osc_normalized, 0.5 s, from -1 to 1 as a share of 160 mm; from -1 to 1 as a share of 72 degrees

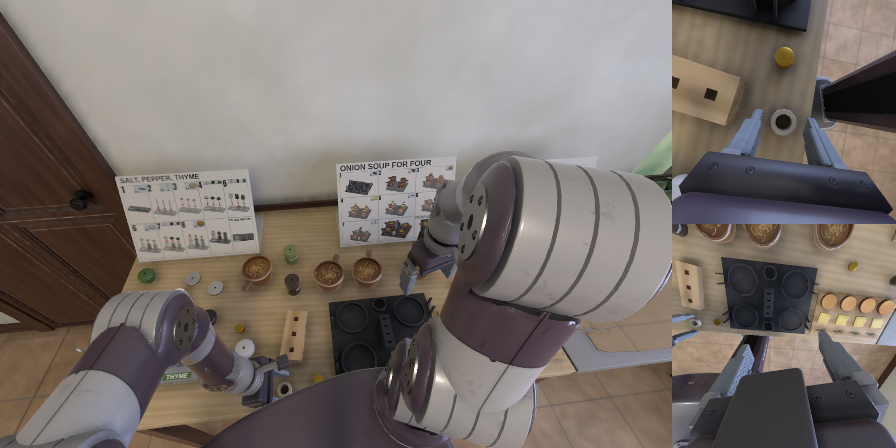R 240 -333 1173, 0 -1 -100, 0 -100 1, 94. L 231 27 885, -12 -40 -91, -96 29 -1, 58. Base. Head -22 48. Camera 14 -31 1705, 62 -26 -74, -38 -92 0

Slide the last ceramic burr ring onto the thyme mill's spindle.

[0.000, 0.000, 0.000, 0.000, 0.000, 0.000, -1.00, 0.000, 0.003, -0.029, 0.000, 0.003, -0.001, 0.53, 0.000, 0.000, 0.000, 0.000, 0.000]
